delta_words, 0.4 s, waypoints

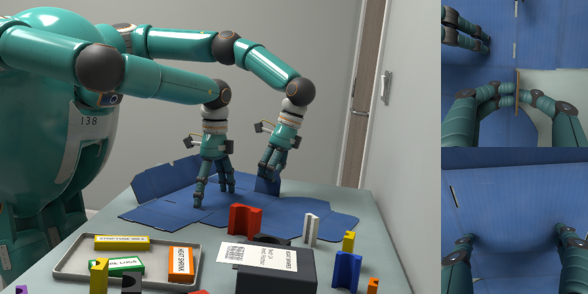R 18 376 1236, 7 100 -2, 46 -1 89, 126, tips 0 -76 145, 12 75 146, -12 75 146. L 153 355 1323, -23 97 -3, 46 14 88, 0, tips 0 10 129, 12 -6 130, -12 -6 131. Base. Camera 393, 2 21 98, 100 -9 0

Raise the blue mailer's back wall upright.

R right 1 down 13 away 5 tipleft 1 close 7t500506503i500492503m500499500 L right 1 away 6 tipaway 0t500493496i500506497m500507496 B500500500
